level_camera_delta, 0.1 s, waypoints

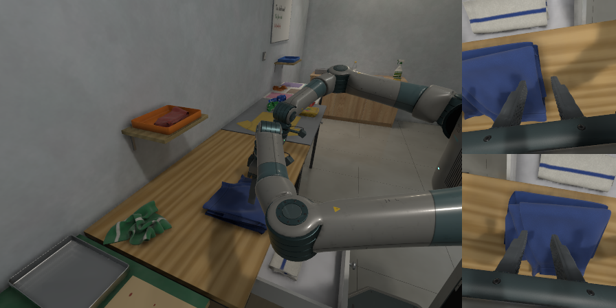R 168 547 869, -12 99 5, -43 -1 -90, 44. L 82 548 688, -12 99 6, -43 0 -90, 46. Base. Camera 1479, 0 48 88, 100 1 0

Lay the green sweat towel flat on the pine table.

R500500501 L500500501 B503504500
